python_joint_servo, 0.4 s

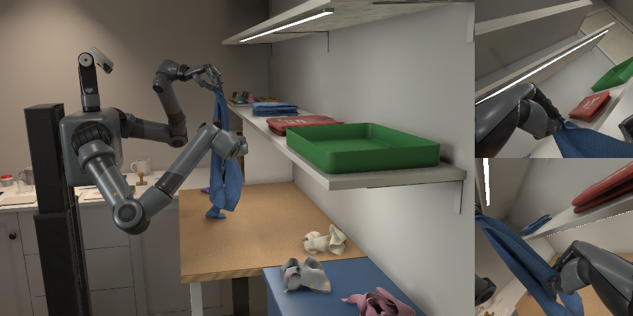R joints 21 38 4 117 99 -73 43, 524 -113 1160, -35 87 -33, 93 37 -1, 0, tips 16 38 124, 24 50 125, 6 50 126, -13 47 121. L joints 61 32 -22 135 28 -89 43, 508 2 1370, 62 -33 -71, -62 34 -70, 0, tips 17 -36 124, 24 -51 125, 6 -52 126, -13 -48 121. Torso joints 682. Base. Camera 350 -1631 1463, 13 97 -22, 99 -15 -4
right.servo_j([0.369, 0.669, 0.072, 2.042, 1.726, -1.270, 0.756])
right.gripper.move(0.000)
right.move_thumb(0.016, 0.038, 0.124)
right.move_index(0.024, 0.050, 0.125)
right.move_middle(0.006, 0.050, 0.126)
right.move_ring(-0.013, 0.047, 0.121)
left.servo_j([1.062, 0.555, -0.376, 2.351, 0.485, -1.546, 0.758])
left.gripper.move(0.000)
left.move_thumb(0.017, -0.036, 0.124)
left.move_index(0.024, -0.051, 0.125)
left.move_middle(0.006, -0.052, 0.126)
left.move_ring(-0.013, -0.048, 0.121)
torso.move(0.682)
base.move(0.000, 0.000, 0.000)

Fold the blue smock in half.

right.servo_j([0.366, 0.675, 0.076, 2.055, 1.716, -1.266, 0.763])
right.move_thumb(0.021, 0.073, 0.108)
right.move_index(0.022, 0.031, 0.116)
right.move_middle(0.006, 0.038, 0.120)
left.servo_j([1.065, 0.555, -0.375, 2.351, 0.487, -1.549, 0.759])
left.move_thumb(0.021, -0.070, 0.108)
left.move_index(0.022, -0.030, 0.115)
left.move_middle(0.006, -0.040, 0.120)
left.move_ring(-0.012, -0.048, 0.121)
